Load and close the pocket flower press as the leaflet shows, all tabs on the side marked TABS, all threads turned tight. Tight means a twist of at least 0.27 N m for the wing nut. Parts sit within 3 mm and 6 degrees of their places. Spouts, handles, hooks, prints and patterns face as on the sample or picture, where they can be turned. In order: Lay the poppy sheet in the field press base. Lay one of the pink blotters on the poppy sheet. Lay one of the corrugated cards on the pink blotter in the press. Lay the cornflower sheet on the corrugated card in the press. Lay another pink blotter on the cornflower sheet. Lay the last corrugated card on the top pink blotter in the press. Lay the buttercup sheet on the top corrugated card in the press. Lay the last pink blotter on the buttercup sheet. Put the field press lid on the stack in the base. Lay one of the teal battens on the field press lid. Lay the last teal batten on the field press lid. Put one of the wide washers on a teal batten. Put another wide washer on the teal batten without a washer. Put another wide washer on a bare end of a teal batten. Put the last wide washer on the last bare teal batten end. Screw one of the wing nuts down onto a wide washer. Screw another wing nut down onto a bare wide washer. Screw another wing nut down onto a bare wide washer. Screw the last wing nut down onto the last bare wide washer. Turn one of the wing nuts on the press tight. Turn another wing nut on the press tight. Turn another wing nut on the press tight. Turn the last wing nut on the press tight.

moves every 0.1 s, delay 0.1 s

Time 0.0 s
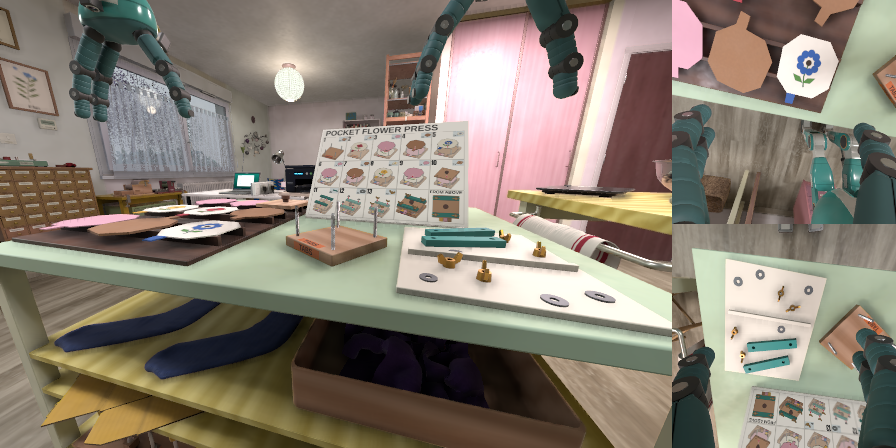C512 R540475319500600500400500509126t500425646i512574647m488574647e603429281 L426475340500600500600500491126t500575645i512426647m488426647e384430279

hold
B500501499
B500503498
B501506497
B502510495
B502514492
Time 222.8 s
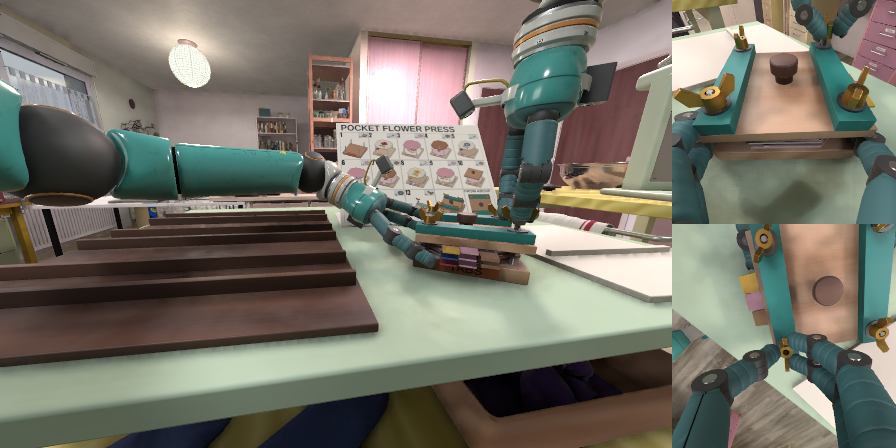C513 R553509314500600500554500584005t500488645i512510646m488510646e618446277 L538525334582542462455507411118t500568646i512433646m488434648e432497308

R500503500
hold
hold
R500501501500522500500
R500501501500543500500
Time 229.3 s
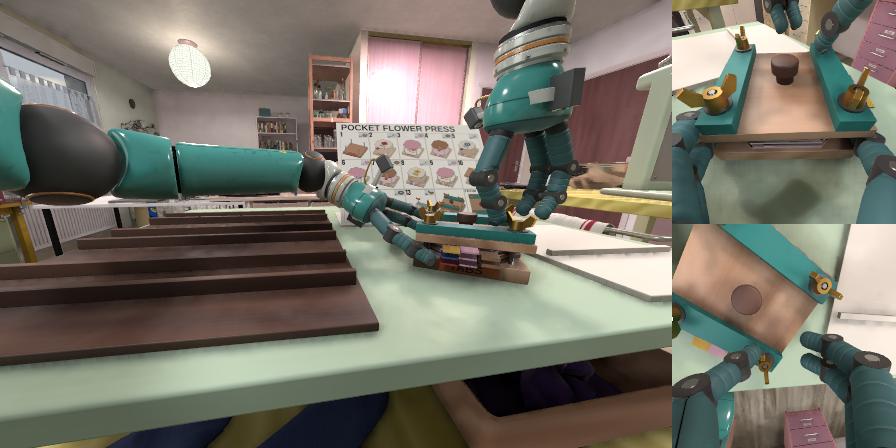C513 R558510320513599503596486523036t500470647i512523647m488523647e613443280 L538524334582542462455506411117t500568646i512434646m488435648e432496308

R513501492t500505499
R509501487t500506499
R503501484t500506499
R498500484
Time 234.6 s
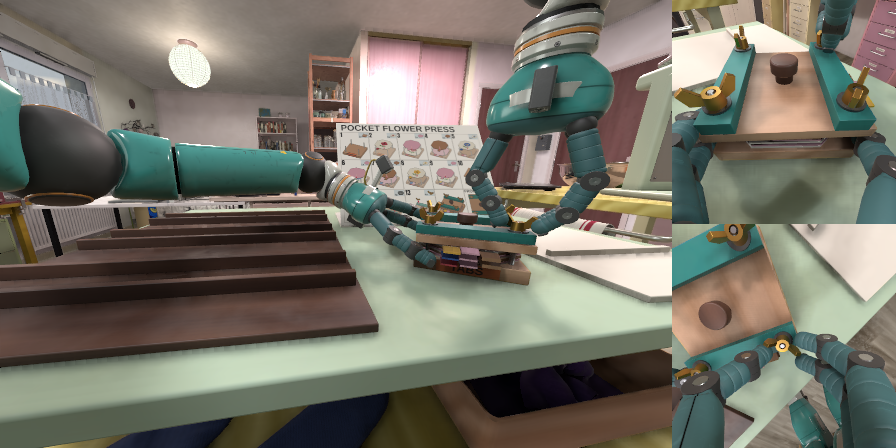C513 R553511313501600500573500432020t500481645i512518646m488518647e619455278 L538525334582542462455507411117t500568646i512433646m488435648e432497308

R499500501500507500500i500496500m500495500
R500500501500510500500t500501500i500499500m500499500
R500501501500515500500t500508497i500494498m500494498
R500501501500520500500t500516493i500487495m500487495
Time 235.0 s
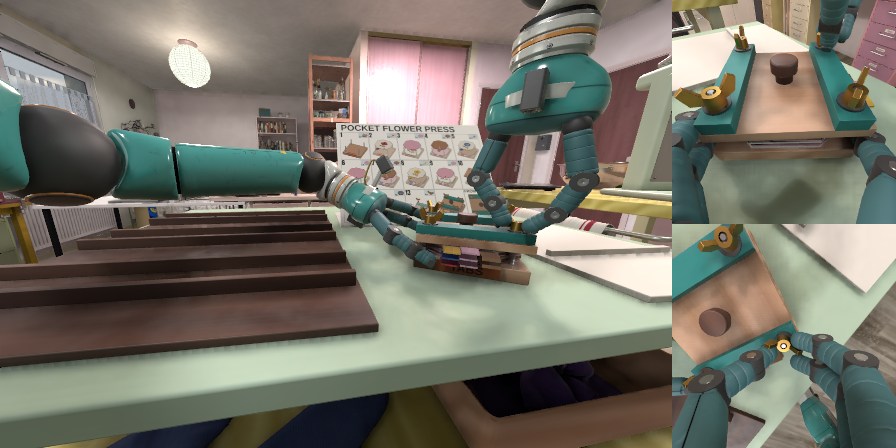C513 R553511313501600500564500423012t500485645i512514646m488513647e618455278 L538525334582542462455507411117t500568646i512433646m488435648e432497308

R500500501500525500500t500514494i500489496m500489496
R500500501500528500500t500509496i500492497m500496498
R500500501500529500500e499496500
R500500501500529500500t500509496i500490497m500500501
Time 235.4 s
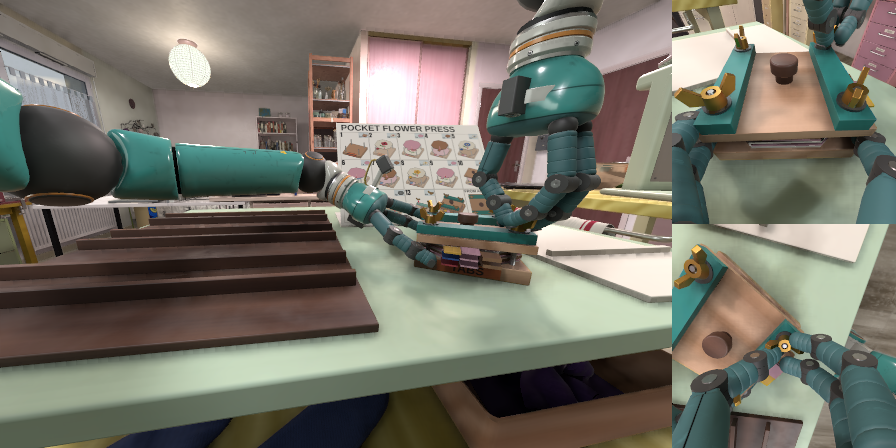C513 R552511314500600500530500405002t500489644i512513646m488503643e618455279 L538525334582542461455507411117t500568646i512433646m488435648e432497308

R500500501499528500500t500510496m500499500
R500500501499528500500i500489496m500498500
R500500501500529500500t500511496m500498499
R500500501500529500500t500509497i500490497m500499500e500496499
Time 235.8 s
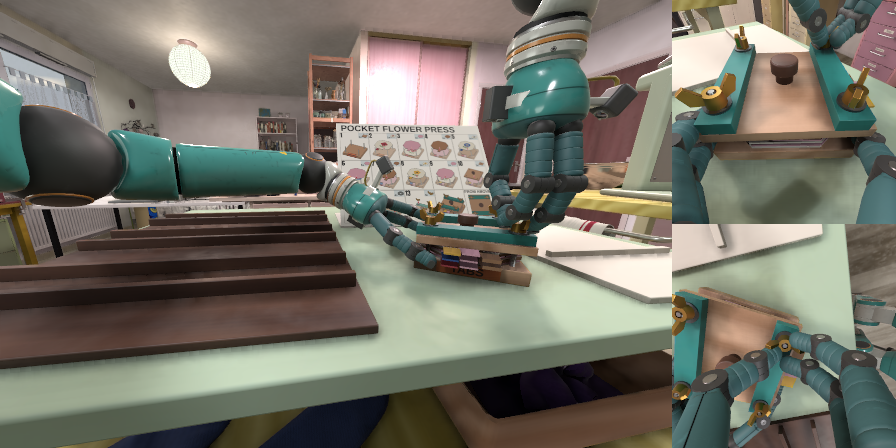C513 R550511308500600500486500401001t500489644i512513646m488503643e615454272 L536525327581542460453506412117t500568646i512433646m488435648e430496304

R501500501500529500500t500507497i500492497m500502501
R501500501500527500500t500505498i500493498m500503502
R500501501500517500500t500503499i500494498m500504502
Rt500502500i500495499m500504502
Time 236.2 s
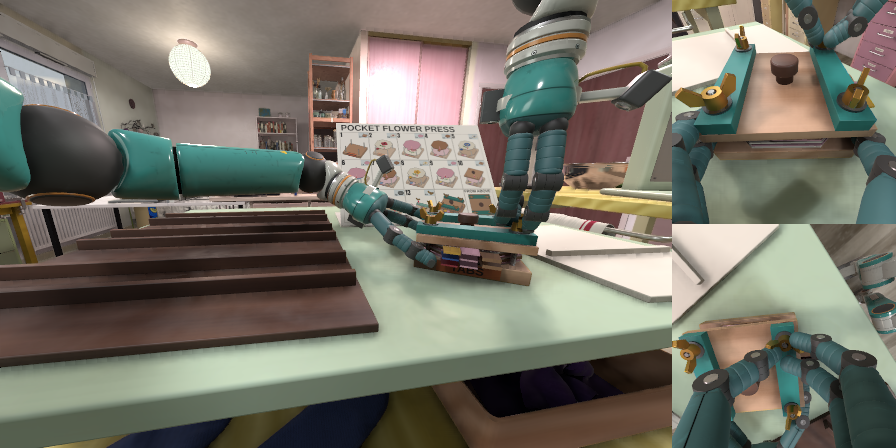C513 R553511315500600500450500413002t500489645i512513647m488504644e618453279 L538525333582542461454506411117t500568646i512434646m488435648e432497308

Rt500501500i500496499m500504501
Rm500503501
R500501501500502500500i500497499
R501501501500512500500t500501499
R501501501500522500500t500501500m500502501
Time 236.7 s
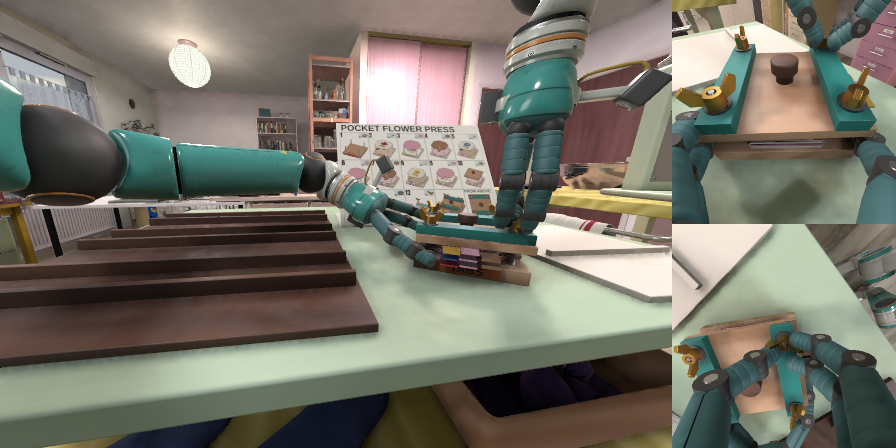C513 R550511308500600500446500416005t500488645i512513647m488508646e615452272 L536524327581542460453506412117t500568646i512434646m488435648e430496304

R501501502500526500500
R501501502500527500500t500501500i500498499e501495498
R501501502500527500500
R501501501500527500500
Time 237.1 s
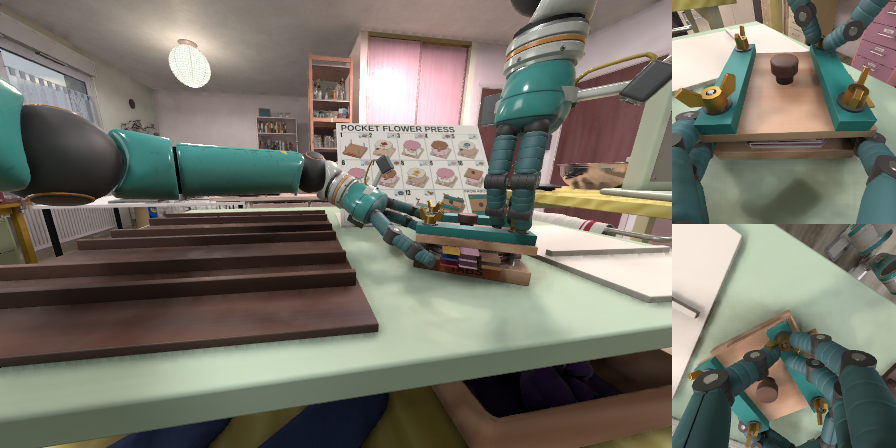C513 R551511309500600500419500441006t500488645i512513647m488510647e615451271 L536524328581542460453507412117t500568646i512433646m488435648e430496304

R501501501500524500500
R501501501500520500500i500498500
R501501501500519500500
R501501501500519500500
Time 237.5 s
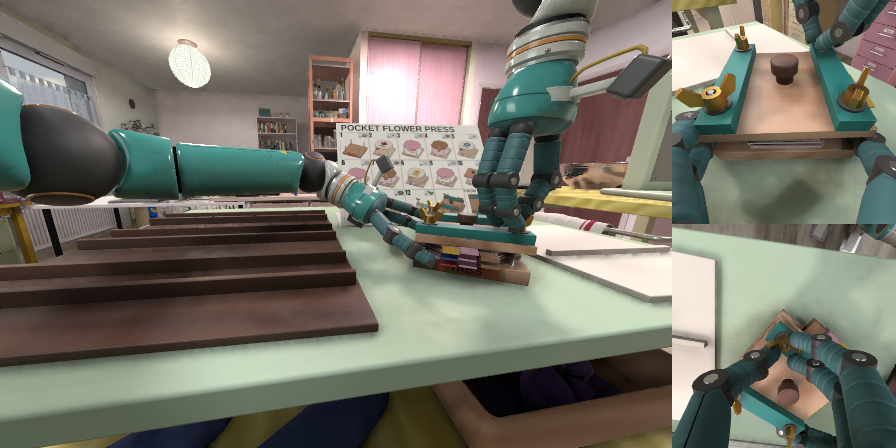C513 R553511315500600500404500471006t500488645i512514647m488510647e618451278 L538525334582542461454507411117t500568646i512433646m488435648e432497308

R501501501500518500500
R501501501500518500500 Lt500467503i500512502m500535502
R501501501500519500500
R501501501500519500500e500497499
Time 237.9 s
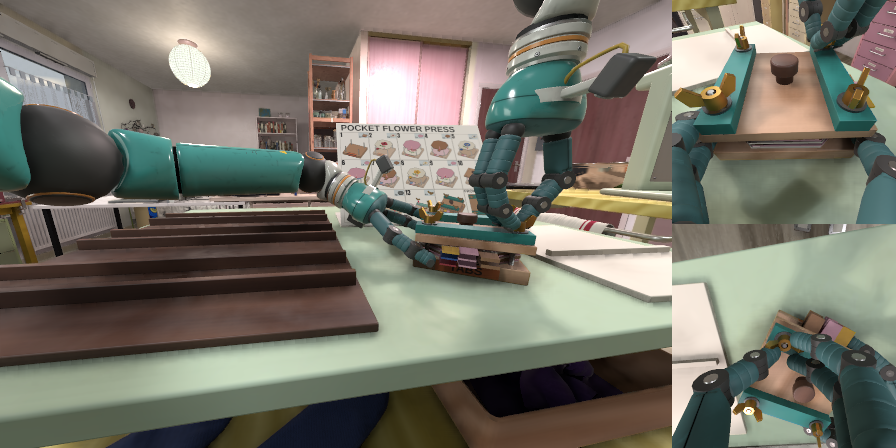C513 R554511315500600499400500497006t500488645i512514647m488510647e618451278 L538525334582542461455507411117t500568646i512433646m488435648e432497308

R501501501500519500500
R501501501500519500500
R502501500501519500500 Lt500468503i500511502m500534502
R502501500501519500500
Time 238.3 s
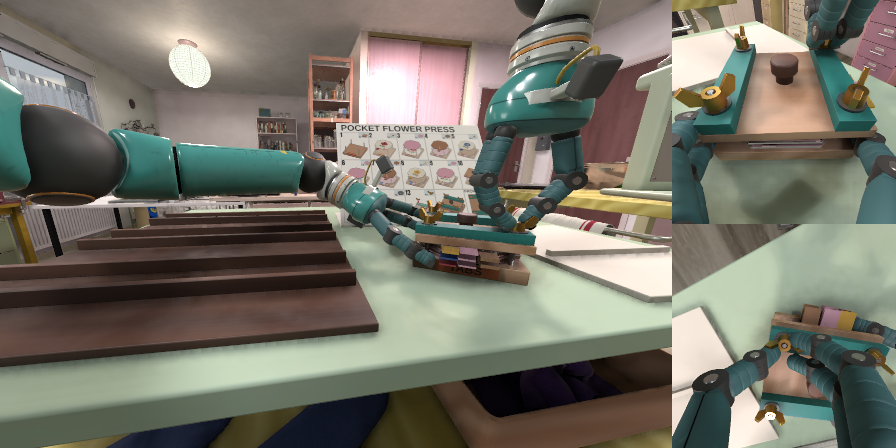C513 R554511315500600499403500525006t500488645i512514647m488510647e618450278 L538525334582542461455507411117t500568646i512433646m488435648e432497308

R501501501500519500500
R501501501500518500500 Lt500469504m500533503
R501501501500514500500e501496498
R501501501500510500500 Lt500470504i500510503
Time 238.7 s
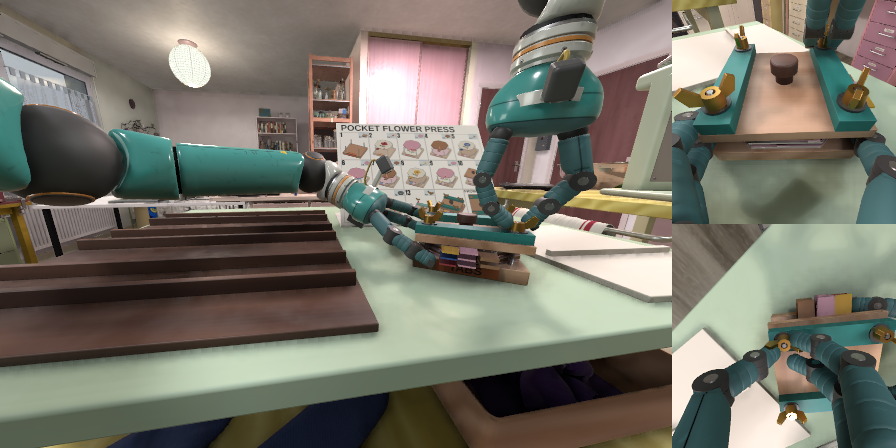C513 R554511315500600500413500550007t500488645i512513647m488510647e618450277 L538525334582542461455507411117t500568646i512433645m488435648e432497308

R501501501500508499500 Lt500469503
R501501501500507499500
R501501501500507500500 Lt500467503i500512503m500535503
R501501501500507500500 Lt500466503i500513503m500536502
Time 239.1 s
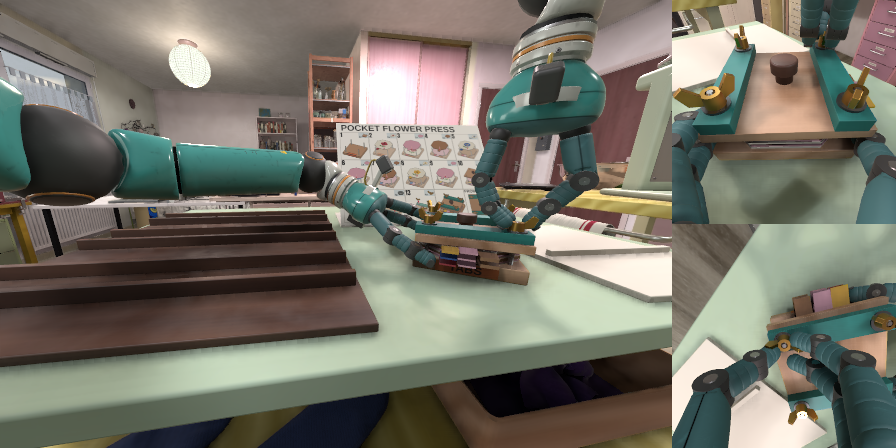C513 R555511315500600500420500559007t500488646i512513647m488510647e618449277 L538525334582542461455507411118t500568646i512433646m488434648e432497308

R501501501500507500500 Lt500465503i500514503
R501501500500507500500 Lm500537502
R501501500501507500500
R501501501501507499500
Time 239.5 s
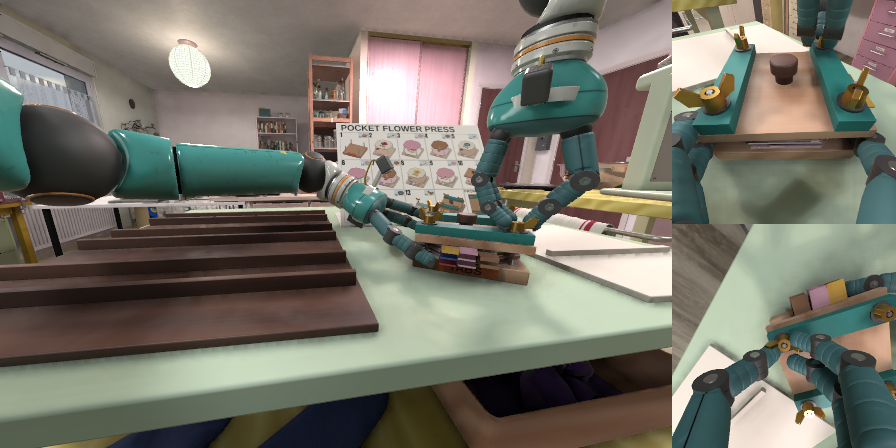C513 R555511315499600499425500567007t500488646i512513647m488510647e618449277 L538525334582542461455507411117t500568646i512433646m488434648e432497308

R501501501500507499500
R501501501500508500500
R501501500500512500500
R502501500500516500500
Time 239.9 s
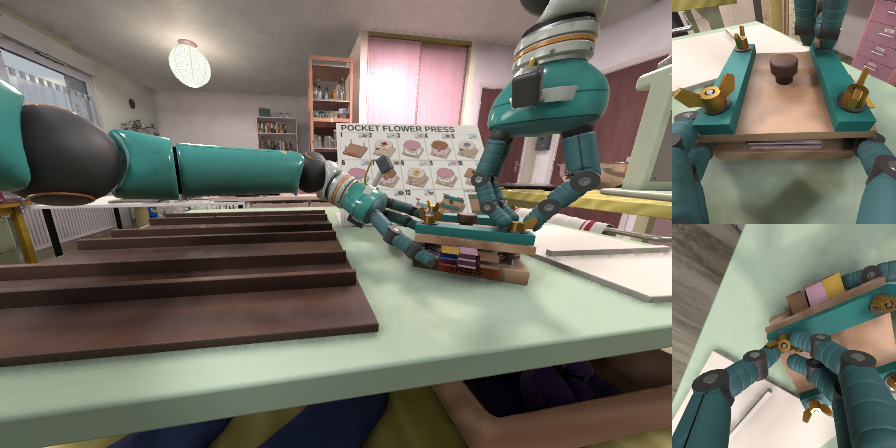C513 R555511315500600500432500573007t500488646i512513647m488510647e619449277 L538525334582542461455507411117t500568646i512433646m488434648e432497308

R501501500500514500500
R501501500500510500500
R501501501500508500500
R501501501500507499500
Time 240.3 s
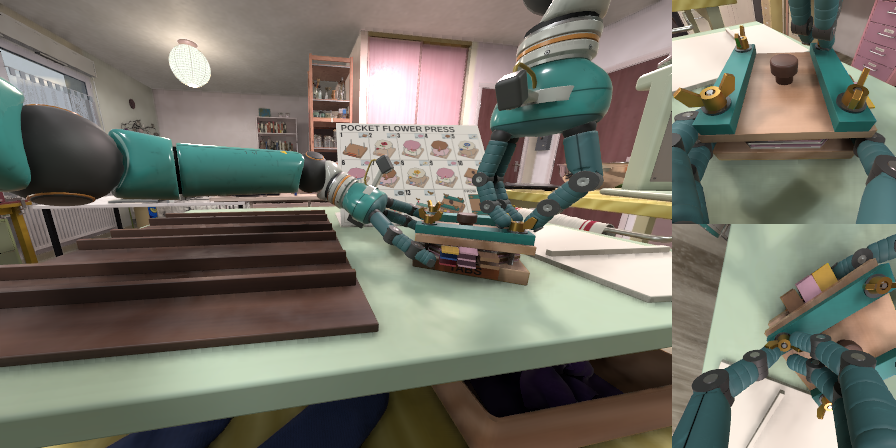C513 R555511315499600500446500584007t500488646i512513647m488510647e619449276 L538525334582542461455507411117t500568646i512433646m488434648e432497308

R501501501500507499500
R501501501500508500500
R501501500500508500500
R501501500500507500500
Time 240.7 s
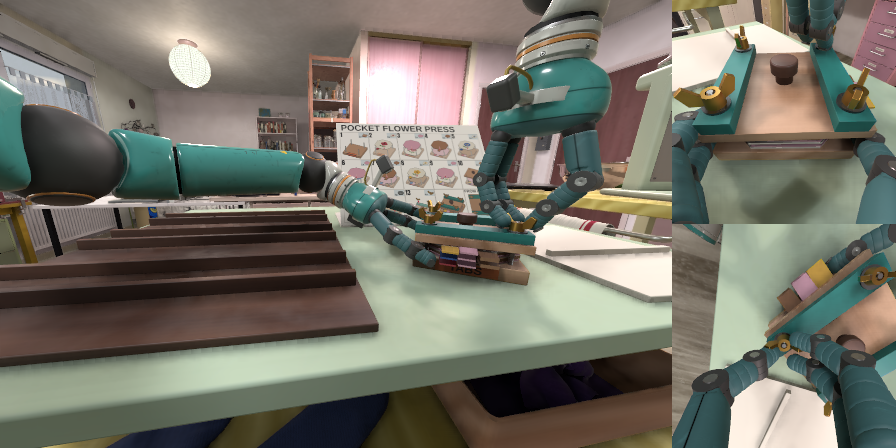C513 R555511315500600500454500589007t500488646i512513647m488510647e619449276 L538525334582542461455507411117t500568646i512433646m488434648e432497308

R501501501500507500500 Lt500467503i500513503m500536503
R501501501500508500500e500497499
R501501501500508499500
R501501500500508499500
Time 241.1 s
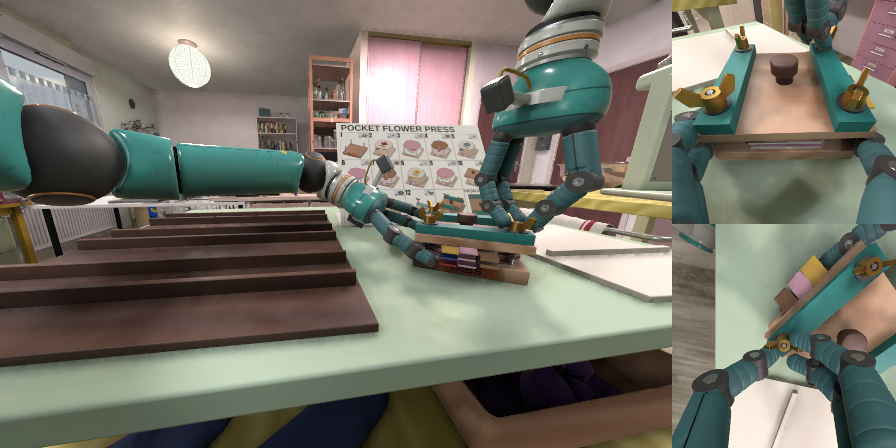C513 R555511315499600500462500593007t500488646i512513647m488510647e619448276 L538525334582542461455507411117t500568646i512433646m488434648e432497308

R501501500500507500500
R501501501500507500500
R501501501500508500500
R501501500500508499500
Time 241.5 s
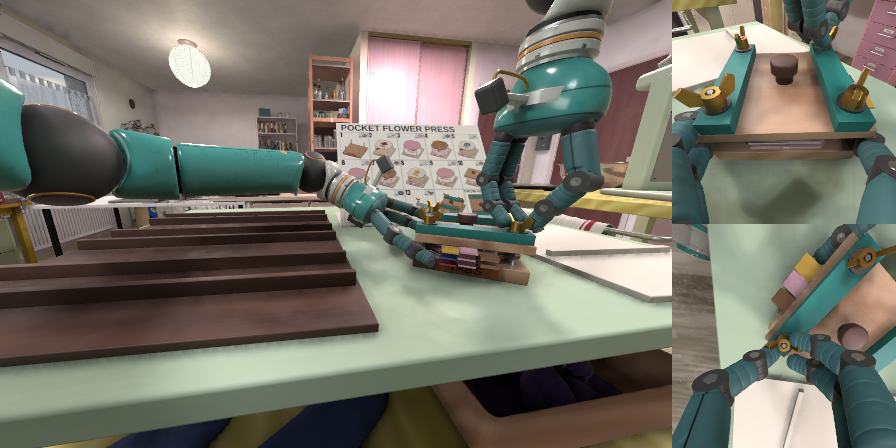C513 R555511314499600500471500596007t500488646i512513647m488510647e619448276 L538525334582542461454507411117t500568646i512433646m488434648e432497308

R501501500500508499500
R501501500500508500500
R501501500500507500500
R501501501500507500500
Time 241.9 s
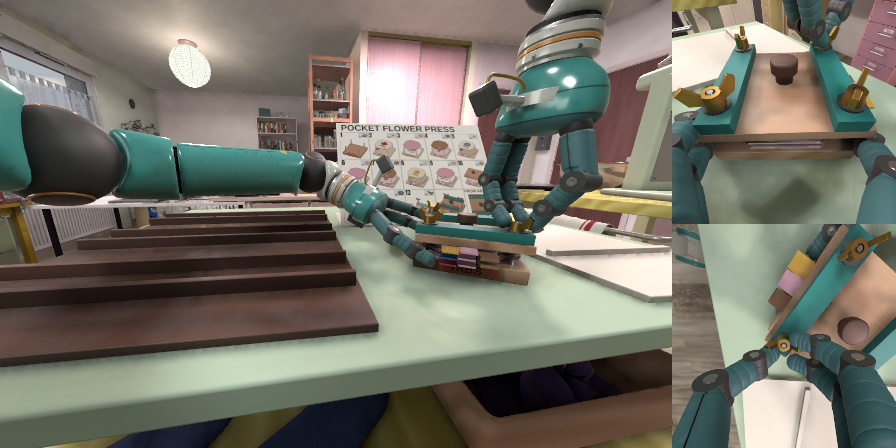C513 R555511314499600500480500598007t500488646i512513647m488510647e619448276 L538525334582542461454507411117t500568646i512433646m488434648e432497308

R501501501500508499500
R501501500500508499500
R501501500500508500500
R501501500500509500500
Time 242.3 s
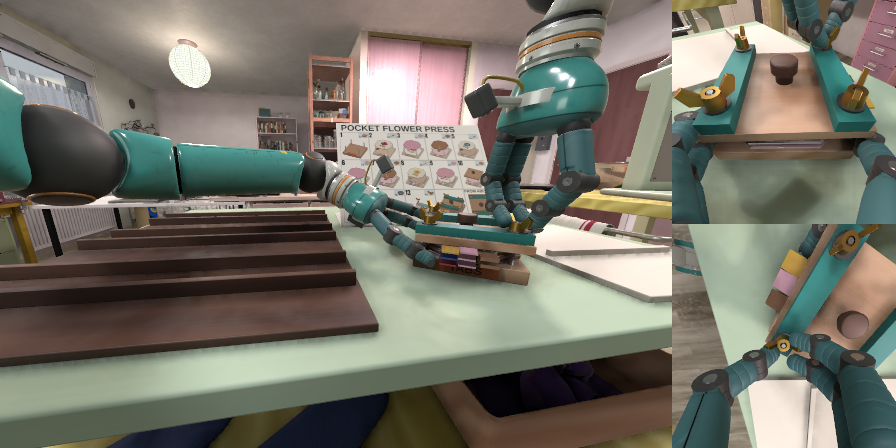C513 R555511314500600500489500599007t500487646i512513647m488510647e619448276 L538525334582542461454507411117t500568646i512433646m488434648e432497308

R501501500500513500500
R501501500500517499500
R501501500500519499500e500496499
R500500501500495500500 L500500500500500500500
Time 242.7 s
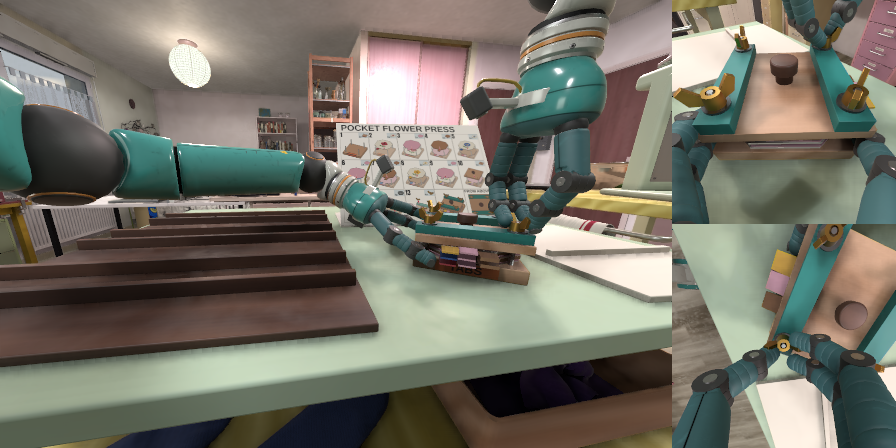C513 R555511314499600500506500600007t500487646i512513647m488510647e619448276 L538525334582542461454507411117t500568646i512433646m488434648e432497308

R500500501
hold
hold
hold
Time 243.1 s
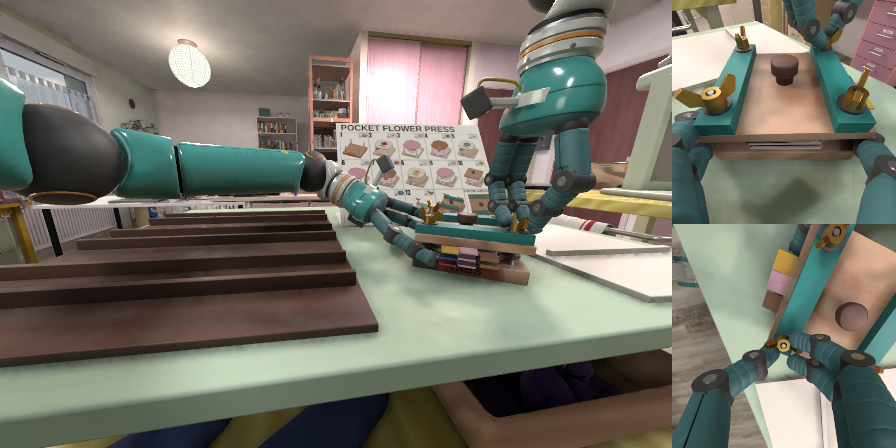C513 R555511314499600500501500600007t500487646i512513647m488510647e619447276 L538524334582542461454506411117t500568646i512433646m488434648e432496308

hold
R501501500500506500500
R501502500500511500500
R501502500500508499500
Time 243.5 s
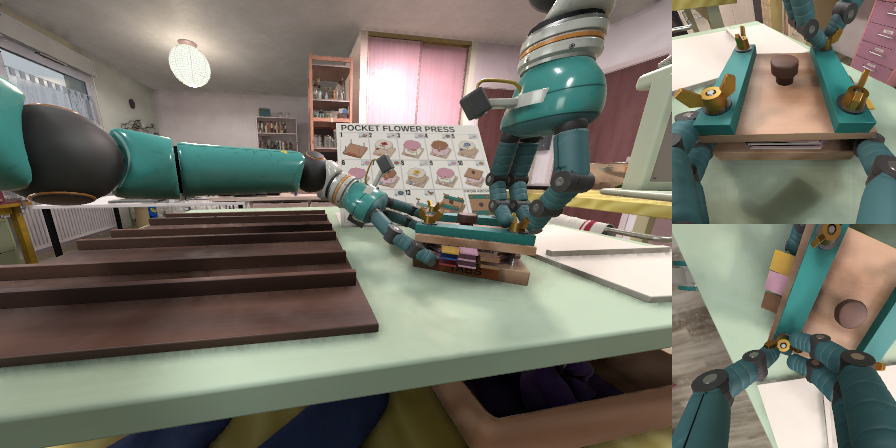C513 R553511308499600500508500600007t500487646i512513647m488510647e616447268 L536524328581542459453506412117t500568646i512433646m488434648e430496304

hold
R501501500
hold
R501501500500503500500
R501501500500509500500
